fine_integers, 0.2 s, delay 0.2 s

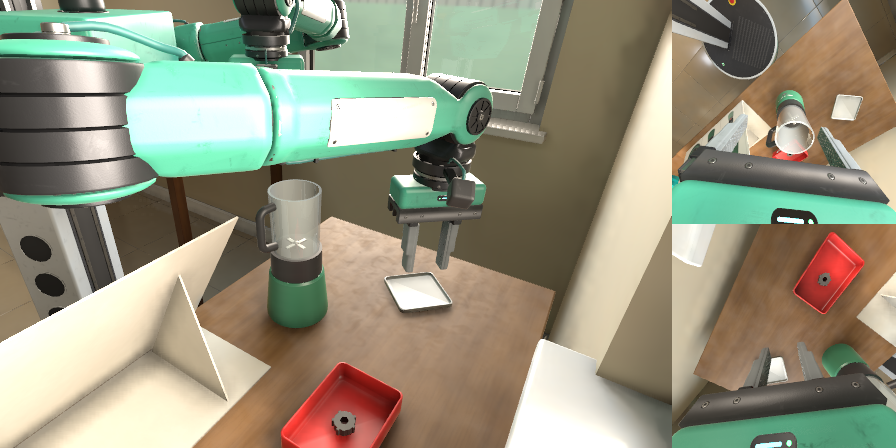R 648 -316 1010, -1 -1 -100, -97 -23 1, 40. L 404 -133 1125, 1 -1 -100, 99 16 1, 104. Base. Camera 538 -798 1329, -3 87 -49, 100 5 3
64841,-31644,101041,24518,-19479,5,3960,40442,-13301,112539,20241,23907,-4,10395,0,0,0

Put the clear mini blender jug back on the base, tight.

64883,-31757,100962,24525,-19456,13,3960,39784,-12612,112714,20259,23982,-19,10395,1,-2,-1
